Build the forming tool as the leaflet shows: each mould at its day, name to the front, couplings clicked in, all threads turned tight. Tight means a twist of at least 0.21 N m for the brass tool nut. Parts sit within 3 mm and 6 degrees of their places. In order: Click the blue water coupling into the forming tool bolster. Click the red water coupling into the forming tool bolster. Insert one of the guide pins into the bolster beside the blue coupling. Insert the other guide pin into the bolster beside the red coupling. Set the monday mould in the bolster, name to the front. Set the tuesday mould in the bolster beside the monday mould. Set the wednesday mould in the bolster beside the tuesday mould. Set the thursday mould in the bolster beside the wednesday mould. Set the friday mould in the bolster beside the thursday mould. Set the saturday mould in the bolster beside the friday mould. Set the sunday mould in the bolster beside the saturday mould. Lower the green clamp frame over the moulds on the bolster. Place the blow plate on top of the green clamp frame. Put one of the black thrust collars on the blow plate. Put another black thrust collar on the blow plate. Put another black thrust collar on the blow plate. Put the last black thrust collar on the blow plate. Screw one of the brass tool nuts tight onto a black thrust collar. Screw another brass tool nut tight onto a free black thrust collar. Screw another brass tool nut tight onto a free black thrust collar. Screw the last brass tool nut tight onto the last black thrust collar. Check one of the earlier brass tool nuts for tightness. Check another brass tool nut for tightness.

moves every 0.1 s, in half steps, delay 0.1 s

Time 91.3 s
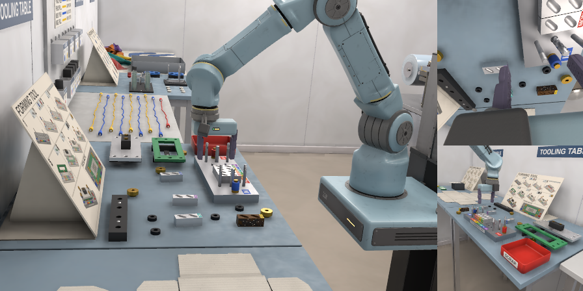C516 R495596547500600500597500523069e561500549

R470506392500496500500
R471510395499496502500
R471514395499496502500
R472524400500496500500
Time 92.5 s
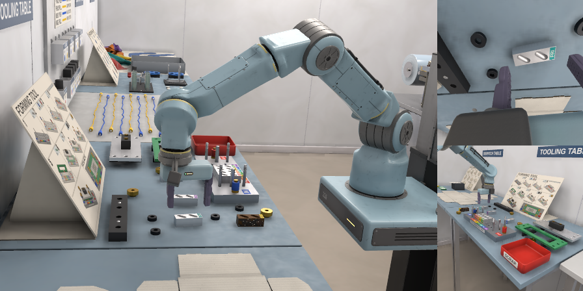C516 R483609507500600500596500528069e553523530

R501508498
R504516498
R504522498
R501524498
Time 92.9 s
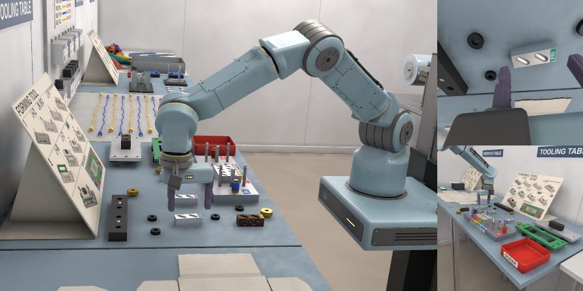C516 R483611506500600500596500528069e552523529

R501524498
R500520500
R500516500499498502500
R500516500
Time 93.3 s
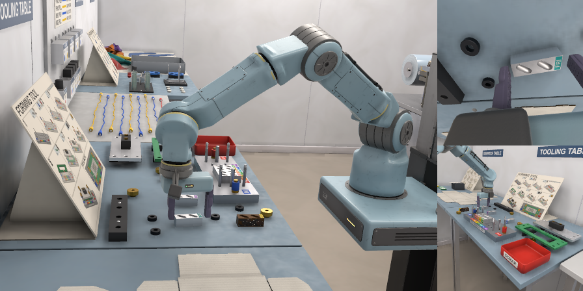C516 R484616506499600500596501528069e551525528

R503512502500500500500
R506508502
R504504501
hold
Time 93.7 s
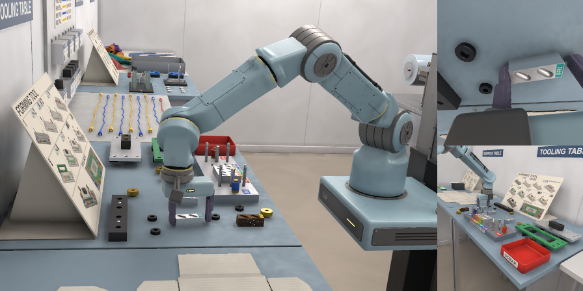C516 R484618506499600500596501528069e551526528

hold
R500500500500500500460
R500500500500500500460
R500500500500500500460
R500500500500500500460
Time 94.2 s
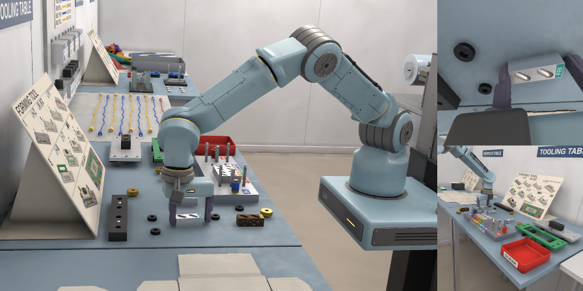C516 R484618506499600499596501528058e551526528

R500500500500500500490
R500500500500500500490
R500500500500500500490
hold
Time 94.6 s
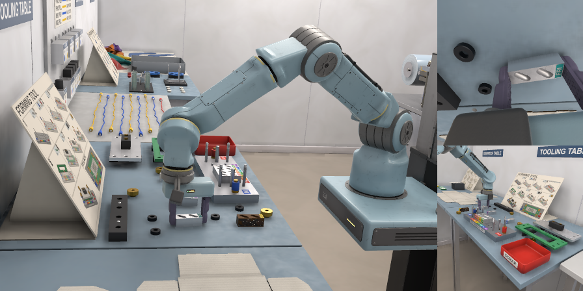C516 R484618506499600499596501528058e551526528

R500492500
R499478502
R502456511
R507436525
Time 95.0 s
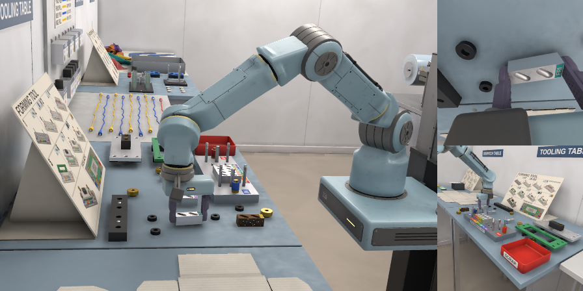C516 R484615506499600499596501528058e553523529

R511428547500502500500
R517434570
R520446587501504498500
R524458595
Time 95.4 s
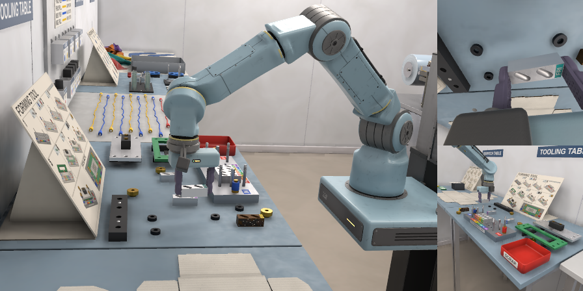C516 R487602516499600499596501528057e557513535

R526470600500504500500
R525478605500504500500
R525486605501504498500
R524490602501504498500
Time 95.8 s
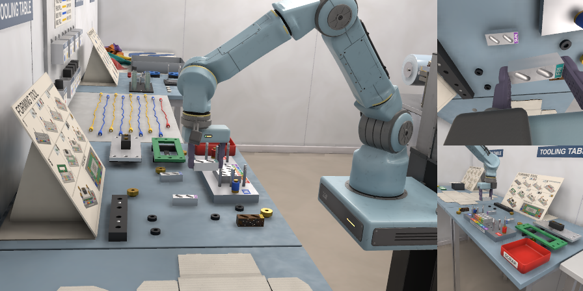C516 R493595540499600499597501525057e562500549

R525492605500504500500
R525494605500504500500
R525502605501504498500
R525510605500504500500
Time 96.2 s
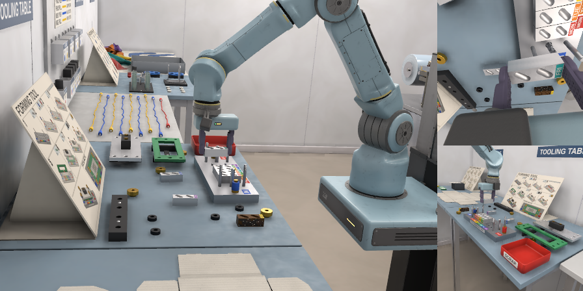C516 R498594563499600499598501522057e564494560

R523526594500504500500
R520542577
R511550551
R506544526
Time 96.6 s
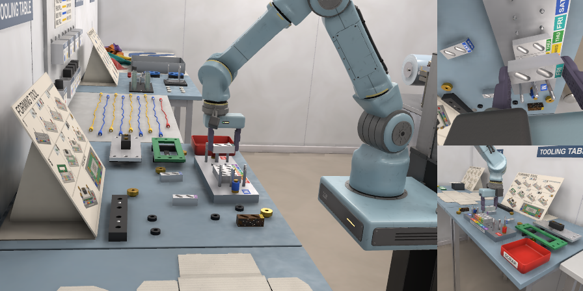C516 R503599580499600499598501520057e562494566

R502528508
hold
R500502500
hold
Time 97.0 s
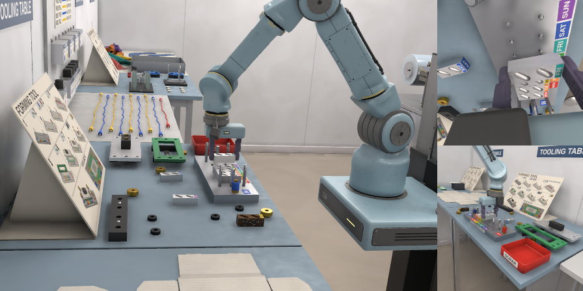C516 R503606584499600500598501520057e558496568

hold
R496500502500502500500
R495502504
R496506502
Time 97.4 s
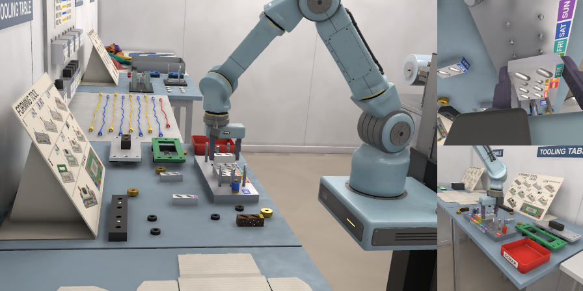C516 R503606584499600500598501519057e557496568

R499508502
R500512500
R500516500
R501514498
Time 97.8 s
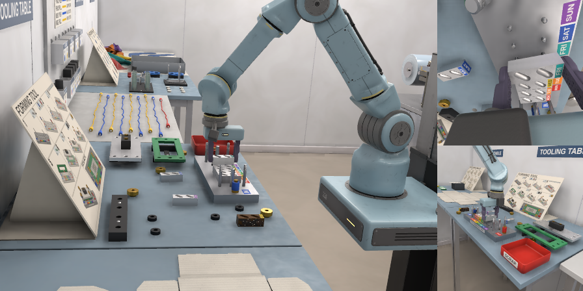C516 R503608584499600500598501519057e556497568

R499510497
R499508497
R501510498
R503508499
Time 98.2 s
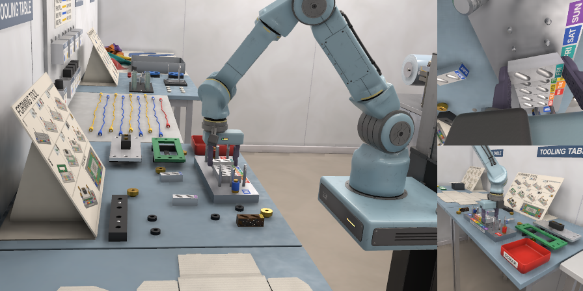C516 R502611584499600500598501519057e554499568

R500508500
R500508500
R500508500
hold
